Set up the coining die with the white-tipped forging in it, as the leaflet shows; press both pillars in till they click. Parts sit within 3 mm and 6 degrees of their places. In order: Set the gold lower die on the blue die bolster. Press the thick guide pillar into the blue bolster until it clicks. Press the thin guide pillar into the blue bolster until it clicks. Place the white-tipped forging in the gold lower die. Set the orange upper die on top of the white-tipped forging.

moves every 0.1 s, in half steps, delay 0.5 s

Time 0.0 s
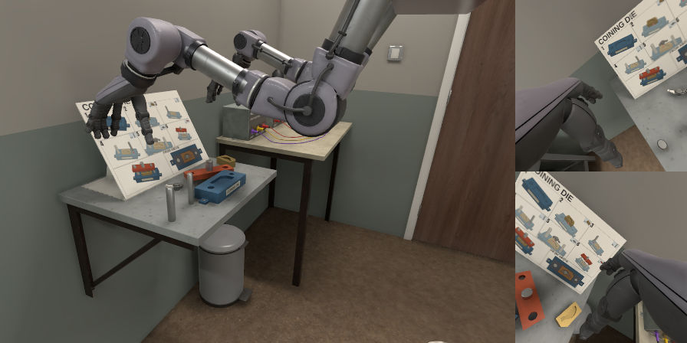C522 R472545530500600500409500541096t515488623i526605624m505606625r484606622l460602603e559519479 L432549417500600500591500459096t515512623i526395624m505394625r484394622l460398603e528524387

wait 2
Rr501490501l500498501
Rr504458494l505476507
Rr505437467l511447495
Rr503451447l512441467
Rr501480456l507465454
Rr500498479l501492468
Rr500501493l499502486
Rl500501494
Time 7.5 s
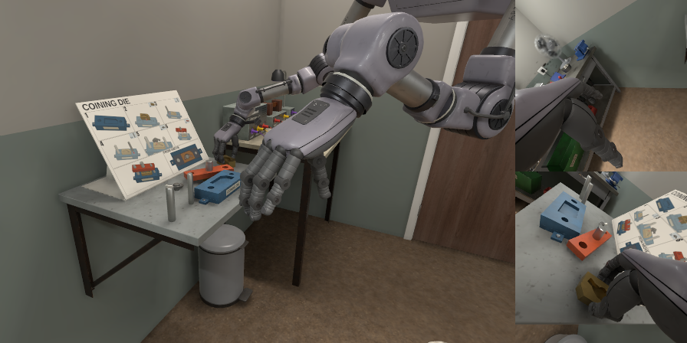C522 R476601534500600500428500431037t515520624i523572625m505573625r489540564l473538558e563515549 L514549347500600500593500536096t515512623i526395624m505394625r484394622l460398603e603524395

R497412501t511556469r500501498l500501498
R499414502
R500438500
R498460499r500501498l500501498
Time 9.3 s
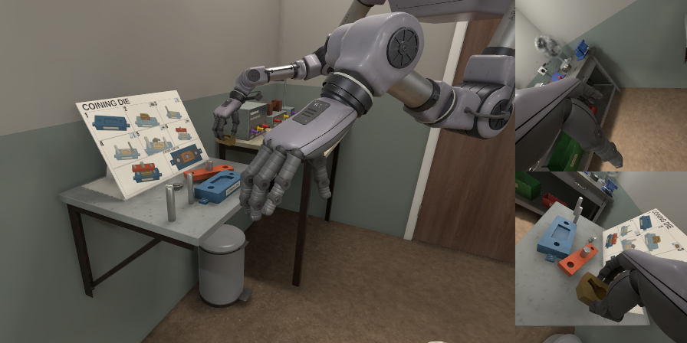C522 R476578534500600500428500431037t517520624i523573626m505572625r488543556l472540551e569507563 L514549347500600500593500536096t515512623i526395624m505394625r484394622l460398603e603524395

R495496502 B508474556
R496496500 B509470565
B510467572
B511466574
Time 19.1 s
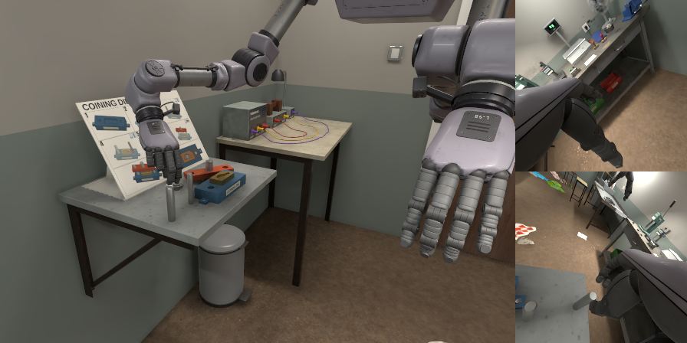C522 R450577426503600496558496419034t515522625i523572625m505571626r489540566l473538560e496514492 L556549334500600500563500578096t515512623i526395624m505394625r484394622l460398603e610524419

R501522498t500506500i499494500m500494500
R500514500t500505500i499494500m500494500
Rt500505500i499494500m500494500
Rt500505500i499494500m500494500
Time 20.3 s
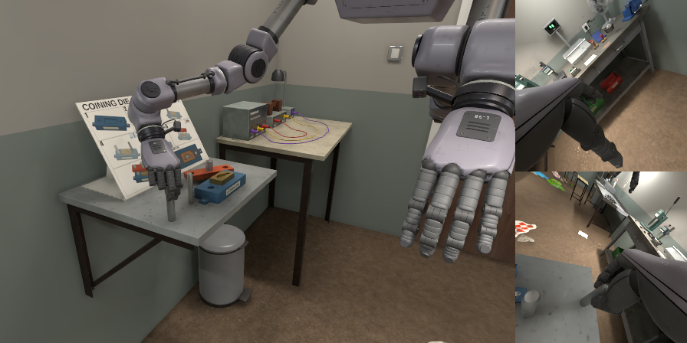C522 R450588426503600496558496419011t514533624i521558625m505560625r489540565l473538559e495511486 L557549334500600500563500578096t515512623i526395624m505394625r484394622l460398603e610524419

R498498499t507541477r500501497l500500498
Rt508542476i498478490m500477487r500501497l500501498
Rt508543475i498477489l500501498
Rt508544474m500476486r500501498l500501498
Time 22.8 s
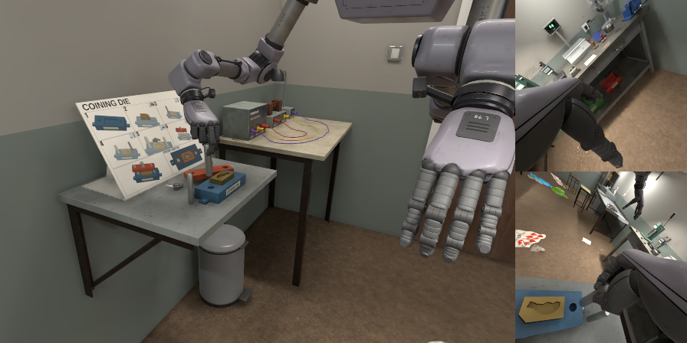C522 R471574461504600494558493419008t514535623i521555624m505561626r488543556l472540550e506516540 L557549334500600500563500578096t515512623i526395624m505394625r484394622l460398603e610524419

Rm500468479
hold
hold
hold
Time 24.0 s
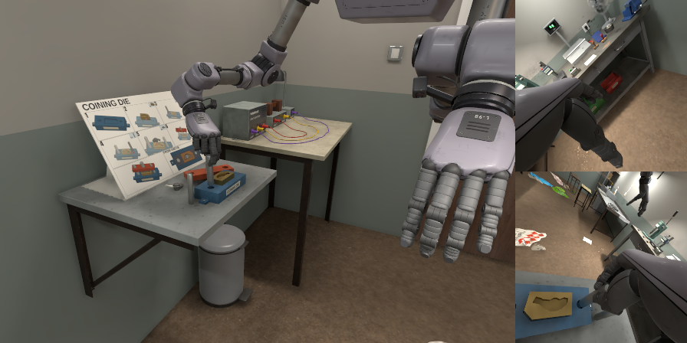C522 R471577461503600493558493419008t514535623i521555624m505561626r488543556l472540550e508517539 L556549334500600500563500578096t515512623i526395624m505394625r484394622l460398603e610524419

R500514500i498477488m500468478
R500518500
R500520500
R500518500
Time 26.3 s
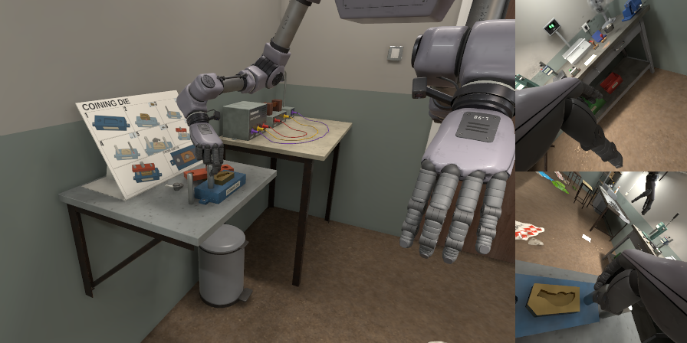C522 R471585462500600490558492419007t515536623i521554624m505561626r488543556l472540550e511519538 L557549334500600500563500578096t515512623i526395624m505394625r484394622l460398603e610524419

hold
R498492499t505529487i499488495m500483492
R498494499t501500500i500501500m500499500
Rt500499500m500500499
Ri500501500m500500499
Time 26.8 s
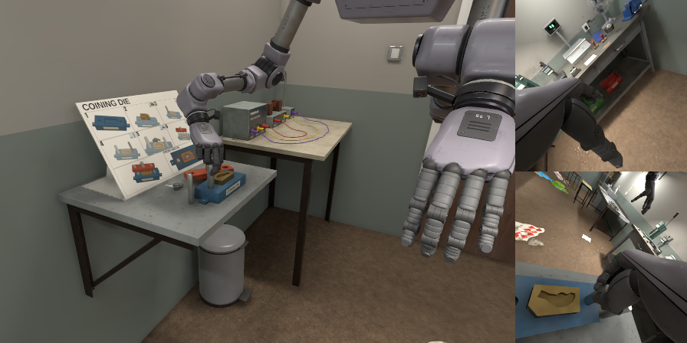C522 R472585462500600491558492419007t514535623i521553623m505562626r488543556l472540550e511519538 L557549334500600500563500578096t515512623i526395624m505394625r484394622l460398603e610524419

R496498498t499500499i500501499m500500499
R496500498500500500500i500501500m500501500
R498500499t499496499i500505500m500504500
Rt500492500i501511501m500507499r500498504l500499504
Rt501489501i502516501m500507499r500497507
Rt501493501i501510501m500504499r500497507l500499504
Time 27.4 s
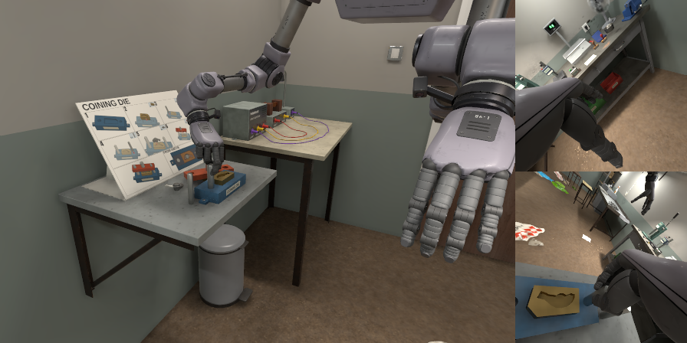C522 R472584462500600491558492419012t514533624i521555624m505564626r488543556l472540550e511519538 L557549334500600500563500578096t515512623i526395624m505394625r484394622l460398603e610524419

R501500503t500498501i500503501m500501500r500499505l500499504
R499490502m500499500r500500503l500499504
R498474499t500501500l500499504
R487454490501494498500r500500501l500499502
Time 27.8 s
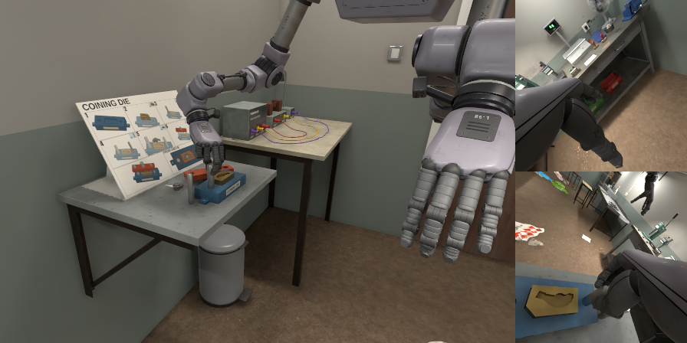C522 R471584462500600490558492419029t514525623i522567625m505570625r488541560l472540554e511519538 L556549334500600500563500578096t515512623i526395624m505394625r484394622l460398603e610524419

R473440477503488499500t500502500i500499500m500499500r500500501
R449454457505474498500t501505499i500497499m500498499
R437482445508462497500t500501500i500499500m500499500
R447504448506468496500
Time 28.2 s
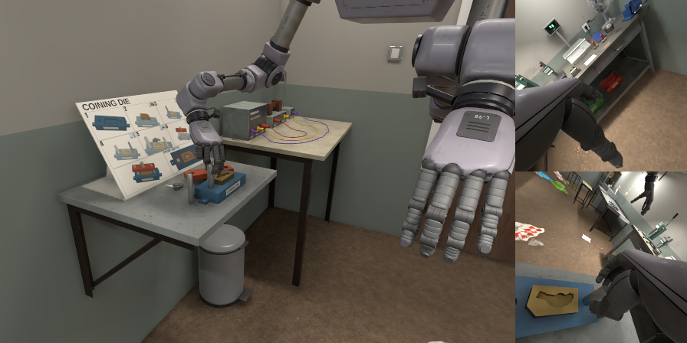C522 R471582462500600491558492419033t515522624i523570626m505571625r489540565l473538558e510518540 L557549334500600500563500578096t515512623i526395624m505394625r484394622l460398603e610524419

R467516466505480498500
R487520490
R495512496
R498506499500500500500
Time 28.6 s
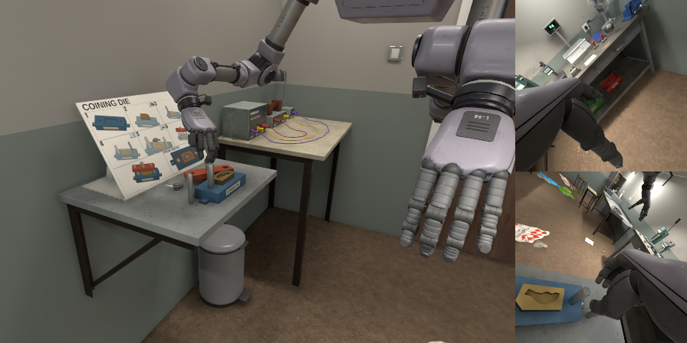C522 R464573456502600493568494427028t515526624i522568625m505569625r489540566l473538559e501518525 L557549334500600500563500578096t515512623i526395624m505394625r484394622l460398603e610524419

R501502498
hold
hold
hold
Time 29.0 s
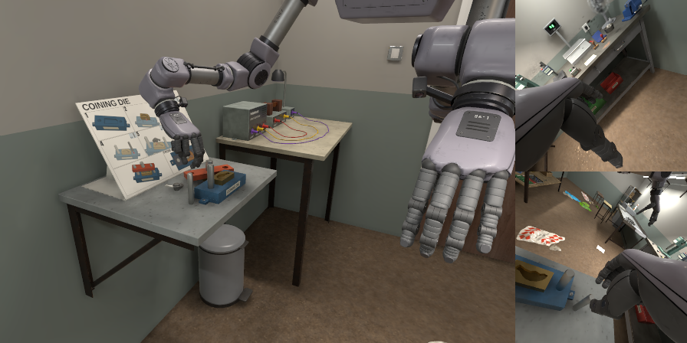C522 R458576450504600497577495436030t515524624i522569626m505569625r489540566l473538559e497517513 L556549334500600500563500578096t515512623i526395624m505394625r484394622l460398603e610524419

hold
hold
R499510502
R499522502
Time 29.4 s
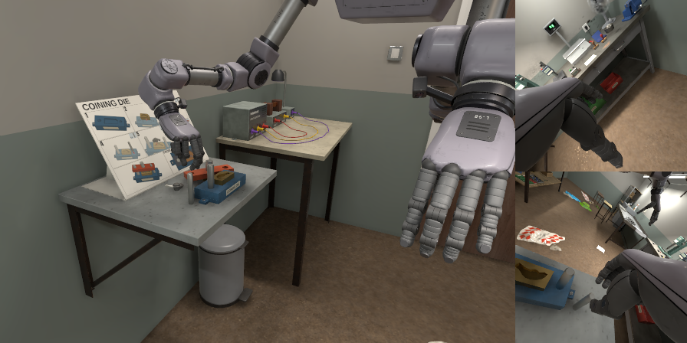C522 R458576450504600497577494437030t515524624i522569626m505569625r489540566l473538559e498517512 L556549334500600500563500578096t515512623i526395624m505394625r484394622l460398603e610524419

R500532500
R500538500t500501500i500497500m500499500
R499538502t500504500i499494500m500495500
R502534501
R500522500t500504500i499494500m500495500
R500514500t500504500i499494500m500495500
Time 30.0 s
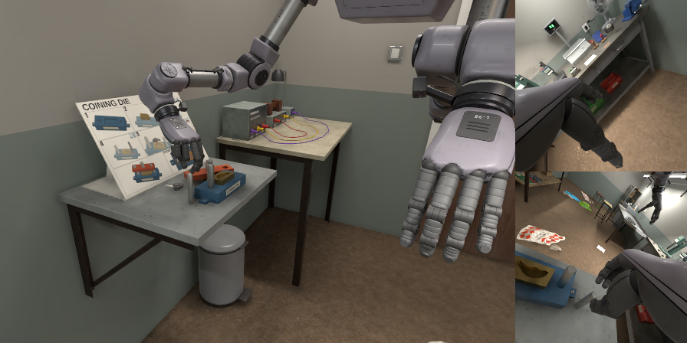C522 R458581450505600496577494437030t515524624i522569626m505569625r489540566l473538559e498517511 L557549334500600500563500578096t515512623i526395624m505394625r484394622l460398603e610524419

Rt500504500i499494500m500495500
R500502500t500504500i499494499m500495500
Rt500504500i499493499m500495500
Rt500499500i500499500m500495500
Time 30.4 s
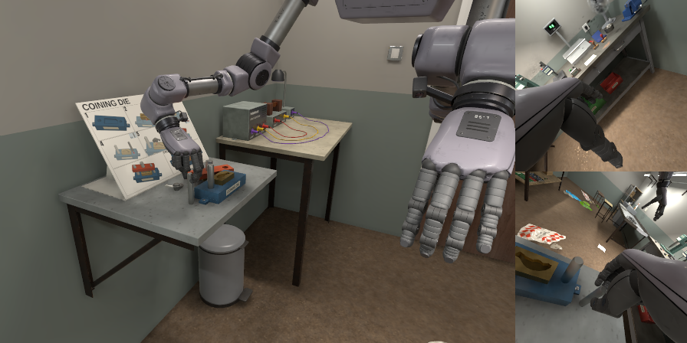C522 R458587450504600496577494437018t515529624i522562626m505563625r489540566l473538559e498518507 L557549334500600500563500578096t515512623i526395624m505394625r484394622l460398603e610524419

Rt501510497i500495498m500496498
Rt504533486i499484493m500487492r500500497l500500498
Rt506542478i498479490m500482489
R500500500r500500497l500500497
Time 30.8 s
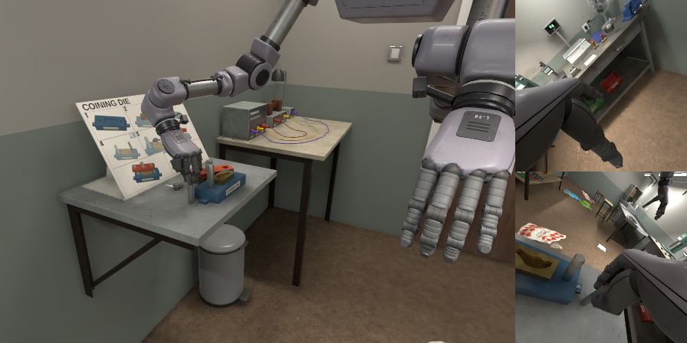C522 R458587450504600496577494437010t515532625i521556626m505558625r489540566l473538559e498517507 L556549334500600500563500578096t515512623i526395624m505394625r484394622l460398603e610524419

R500498500i498479490m500480489r500500497
R500486500r500500497l500500498
R500468500t505538480i498478489m500480488r500500497l500500498
R498440499
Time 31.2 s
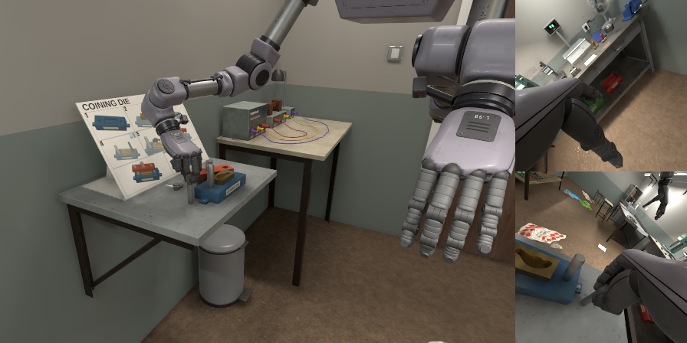C522 R458588450504600497577494437005t515535624i521554625m505557625r489540563l473538557e498518507 L557549334500600500563500578096t515512623i526395624m505394625r484394622l460398603e610524419

R499412502r500501497l500501498
R505390509t507542475i498476487m500477486l500501498
R514388524t509546470i498474485m500474483r500501498l500501498
R533410554t510550465i498471483m500472481r500501499l500501498
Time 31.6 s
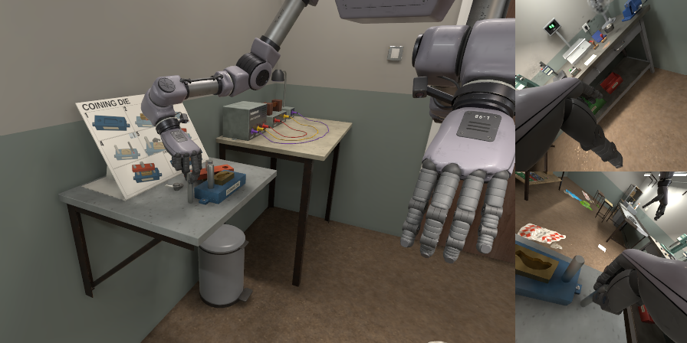C522 R458584450504600497577494437005t515536623i521555625m505557625r489540560l473538555e498518509 L557549334500600500563500578096t515512623i526395624m505394625r484394622l460398603e610524419

R552442585499500497500r500501499
R566478602t510549465r500501499l500501499
R570502608498500495500i498472484r500501499
R568520607
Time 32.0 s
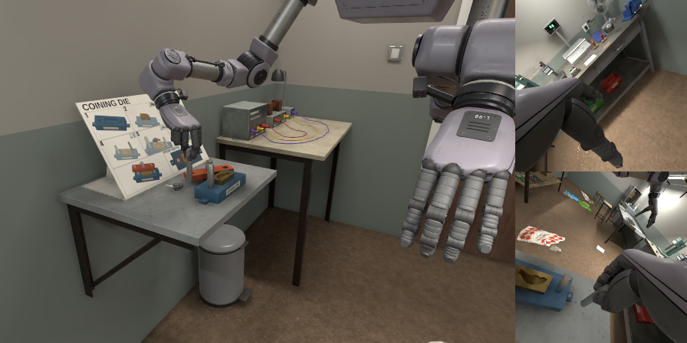C522 R459564452503600496577495436005t514536623i521554625m505557625r488541557l473539553e496516520 L556549334500600500563500578096t515512623i526395624m505394625r484394622l460398603e610524419

R562534600497500497500
R551560582
R534580555
R521576527
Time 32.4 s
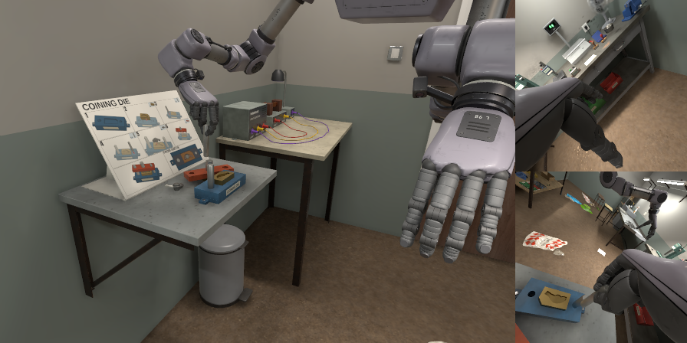C522 R473557474505600496577494437004t513536623i521553625m505558625r488543556l472540551e494503552 L557549334500600500563500578096t515512623i526395624m505394625r484394622l460398603e610524419

R506554511
R498530504
R498516499
Rt513549466m500470480
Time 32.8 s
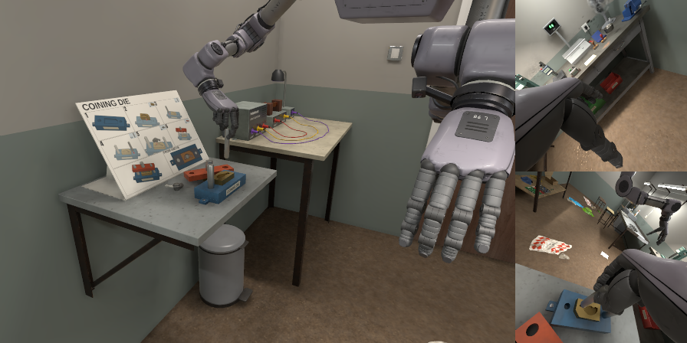C522 R482568488506600495577492437004t512536623i521553625m505558625r488543556l472540551e498492567 L556549334500600500563500578096t515512623i526395624m505394625r484394622l460398603e610524419

hold
R499498502
hold
hold
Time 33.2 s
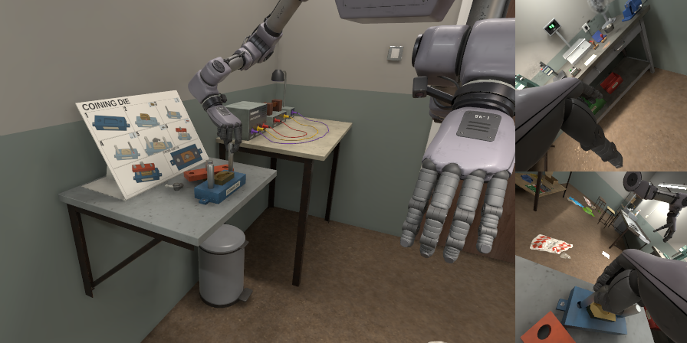C522 R483577490506600495577492437004t512536623i521552625m505558625r488543556l472540551e504499565 L557549334500600500563500578096t515512623i526395624m505394625r484394622l460398603e610524419

hold
hold
R500502500t514549465i498474484m500470479
R501504503498500499500
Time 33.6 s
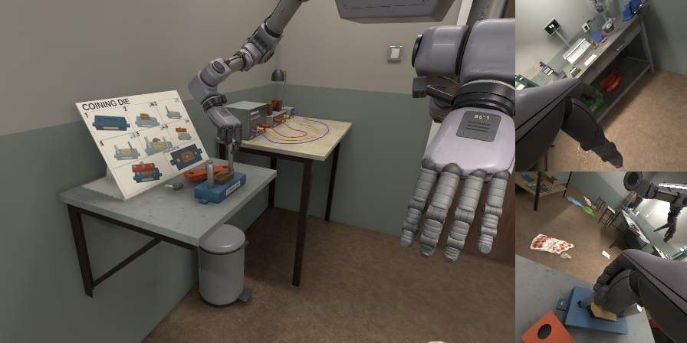C522 R483577490506600495577492437004t512536623i521552625m505558625r488543556l472540551e504499565 L557549334500600500563500578096t515512623i526395624m505394625r484394622l460398603e610524419

R503506503497500497500
R502506505
R502508501
R500510500i498471483m500473480
R500514500
R500516500t504547467m500474481
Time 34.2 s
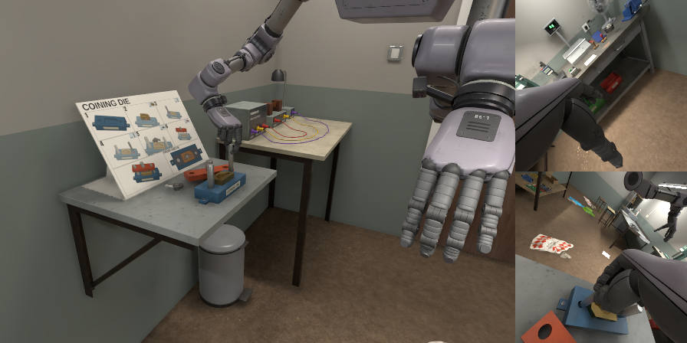C522 R484577490506600494577491437004t515536623i521553625m505557625r488543556l472540551e504499565 L557549334500600500563500578096t515512623i526395624m505394625r484394622l460398603e610524419

R500518500t500537472i497469483m500491496
R500520500m500503507
R500522500i497465481m500503506
R500520500t504534473m500499501
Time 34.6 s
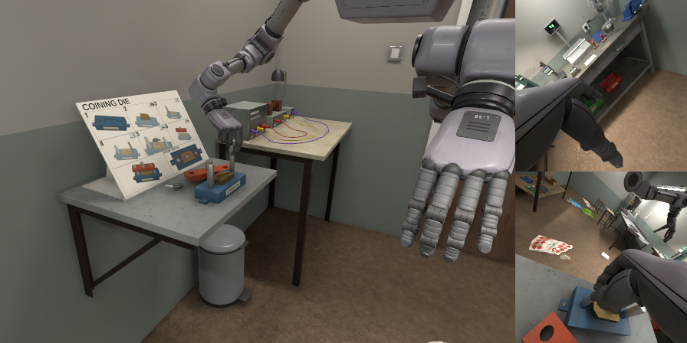C522 R484580490507600494577490437000t524549618i521554625m505540615r488543556l472540551e505501564 L557549334500600500563500578096t515512623i526395624m505394625r484394622l460398603e610524419

R500516500i497463480m500497498
R500510500t506533473m500497498
R500504500
Rt505527479i497467484m500501501r500501498l500501498
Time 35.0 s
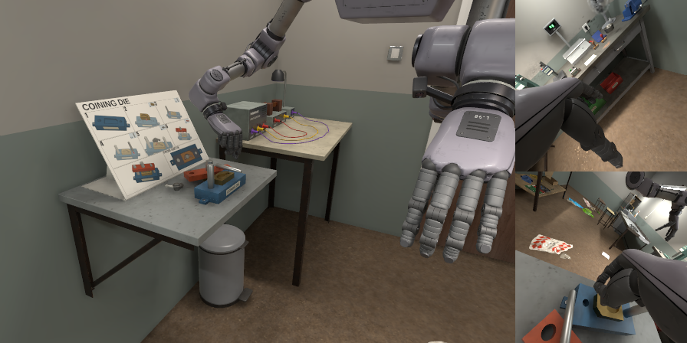C522 R484583490508600494577490437000t519553618i521558627m505532612r488543556l472540551e508505561 L556549334500600500563500578096t515512623i526395624m505394625r484394622l460398603e610524419

R500500500t503522483i498471487m500503502
R497500501500508500500t502515488i498476490m500508504r500499500l500499500
R493500501502520501500t499494498i499493497m500520508r500497505l501498505
R487500501503540503500t498474504i501511502m500532511r501496508l501496507
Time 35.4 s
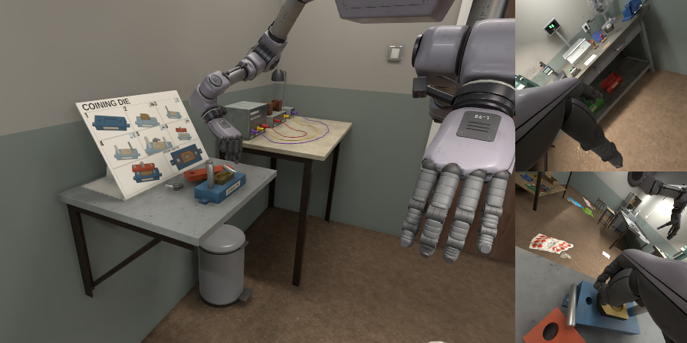C522 R484586490507600494577490437000t517555617i521558627m505532613r488543556l472540551e509507559 L556549334500600500563500578096t515512623i526395624m505394625r484394622l460398603e610524419

R482502501505556504500t497471504i501516502m500526508r500498509l500498507
R483502503505566504500t497476504i501512500m500519504r500500507l500499505
R484500502505570504500t499490502l500501503
R483500499505572502500i500500498m500504501
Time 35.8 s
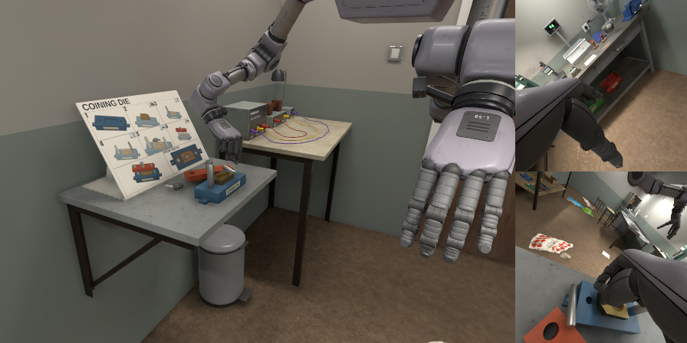C522 R484586490507600494574490434000t517553617i521558627m505535614r488543555l472540550e509505561 L557549334500600500563500578096t515512623i526395624m505394625r484394622l460398603e610524419

R483500499505570502500t501501501i500499499m500501501
R483500499505558502500t501501501
R487500501504542502500
R492500499502524501500t500501501
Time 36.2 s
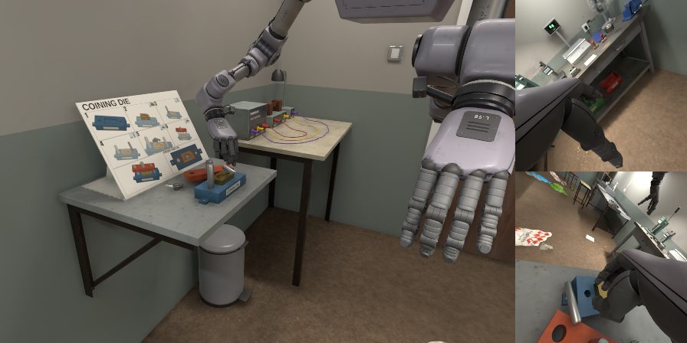C522 R479587491502600496537496407030t514524622i522570627m505568624r489540566l473537559e511500569 L556549334500600500563500578096t515512623i526395624m505394625r484394622l460398603e610524419

hold
R498500499t500501501i500499499m500499500
hold
hold
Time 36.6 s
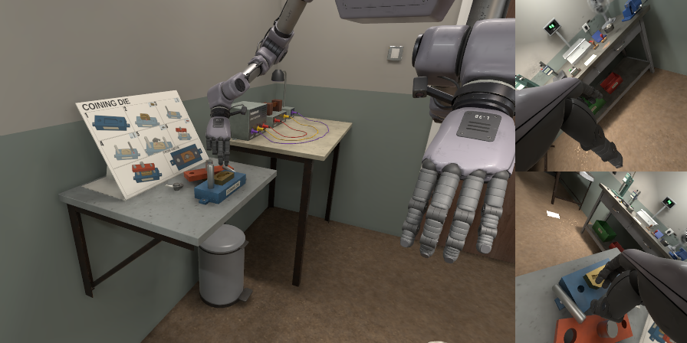C522 R476587491501600500496500400030t515524623i522569626m505569625r489540566l473538559e519500571 L557549334500600500563500578096t515512623i526395624m505394625r484394622l460398603e610524419

hold
hold
R499502502
hold
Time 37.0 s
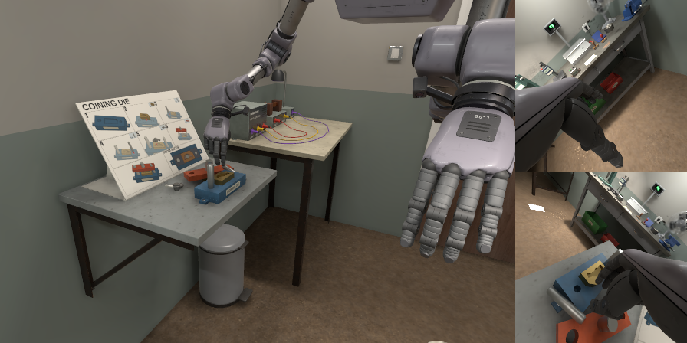C522 R476587491500600500492500400028t515525624i522568625m505568625r489540566l473538559e520501571 L557549334500600500563500578096t515512623i526395624m505394625r484394622l460398603e610524419

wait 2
B503502493
B510507478
R501500498 B518513460
B524518446
B527520438
B527519440
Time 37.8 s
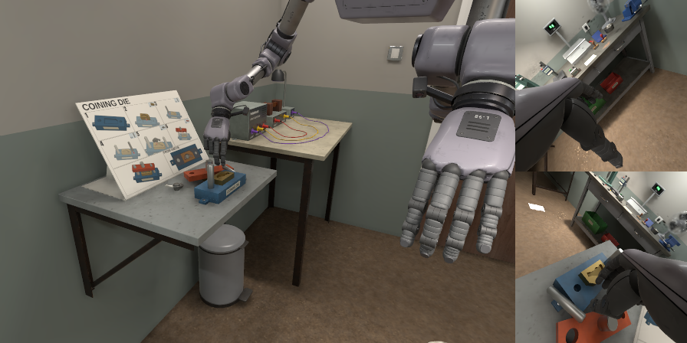C522 R475587491500600500492500400028t515525624i522568625m505568625r489540566l473538559e521501571 L556549334500600500563500578096t515512623i526395624m505394625r484394622l460398603e610524418

B524516448
B517512463
B508506482
hold
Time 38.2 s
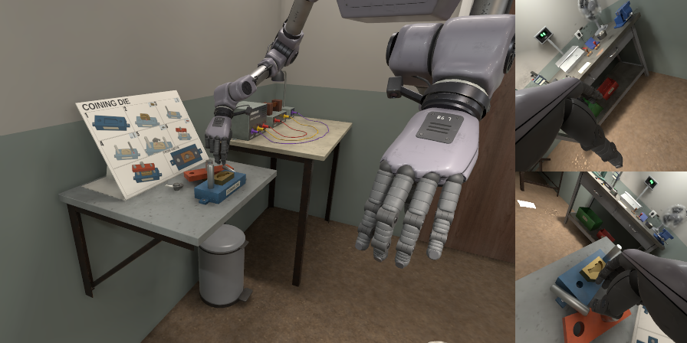C522 R477587496500600500477500403028t515525624i522568625m505568625r489540566l473538559e533501569 L534549329500600500574500567096t515512623i526395624m505394625r484394622l460398603e599524405

hold
hold
hold
hold
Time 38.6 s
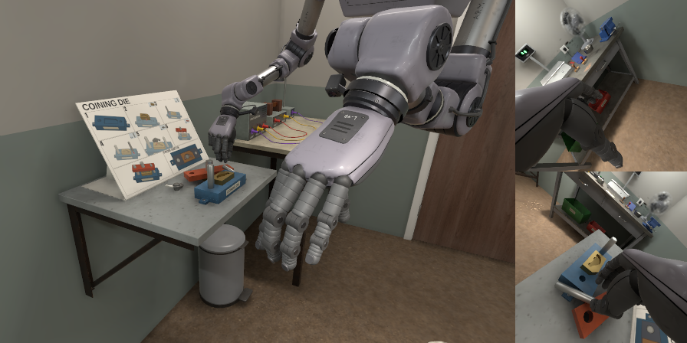C522 R478587500500600500466500406028t515525624i522568625m505568625r489540566l473538559e543501566 L515549327500600500581500558096t515512623i526395624m505394625r484394622l460398603e589524395

hold
R500510500500502500500
R502520501500504500500
R504528500500506500500
